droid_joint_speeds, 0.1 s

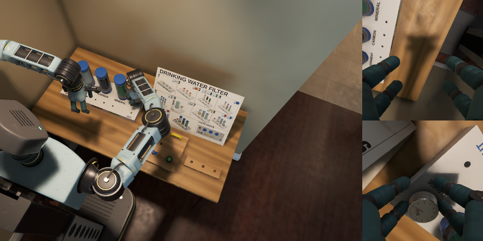R joints 87 16 -111 65 -83 69 91, 555 -94 60, 1 0 -100, -74 68 -1, 27, tips 19 -22 131, 19 21 131, -19 27 132, -19 -27 132. L joints 120 27 -95 116 -62 86 -74, 341 32 311, 0 -1 -100, -94 -33 0, 56, tips 19 36 130, 19 -36 131, -19 -36 131, -19 36 131. Torso joints 682. Base. Camera -35 -456 1322, 41 9 -91, 36 -93 8

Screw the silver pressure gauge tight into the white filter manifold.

[0.00, 0.00, 0.00, 0.02, -0.01, 0.01, 0.17, 0.73, 0.000, 0.000, 0.000, 0.000, 0.000, 0.000, 0.000, -0.009, -0.002, 0.000, 0.015, -0.008, 0.00, 0.00, 0.00, 0.00, 0.00, 0.00, 0.00, 0.50, 0.000, 0.000, 0.000, 0.000, 0.000, 0.000, 0.000, 0.000, 0.000, 0.000, 0.000, 0.000, 0.000, 0.000, 0.000, 0.00]
